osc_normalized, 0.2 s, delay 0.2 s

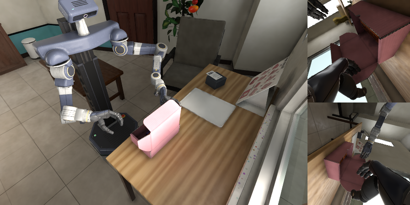R 534 -188 962, 90 11 -42, -8 99 9, 50, tips 15 15 124, 21 79 126, 4 79 125, -12 80 122, -27 81 109. L 655 153 950, 94 25 -21, -26 97 0, 50, tips 15 -14 125, 21 -79 126, 4 -79 125, -13 -80 122, -28 -81 110. Base. Camera 1030 -390 1621, -51 50 -70, 71 70 -2

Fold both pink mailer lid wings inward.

[0.000, 0.000, 0.000, 0.000, 0.000, 0.000, -0.04, 0.000, 0.000, 0.000, 0.000, 0.000, 0.000, 0.000, 0.000, 0.000, 0.000, 0.000, 0.000, 0.000, 0.000, 0.000, 0.046, -0.095, -0.001, 0.000, 0.000, 0.000, -0.04, 0.000, 0.000, 0.000, 0.000, 0.000, 0.000, 0.000, 0.000, 0.000, 0.000, 0.000, 0.000, 0.000, 0.000, 0.000, 0.000, 0.000, 0.000]
